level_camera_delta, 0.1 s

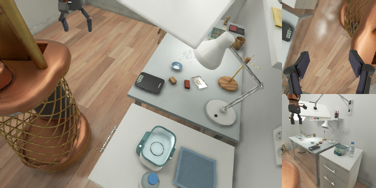R -221 357 577, 1 100 -1, -99 1 -11, 78. Camera 764, 7 80 60, 100 -9 0

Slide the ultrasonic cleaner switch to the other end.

R523527473496490497480
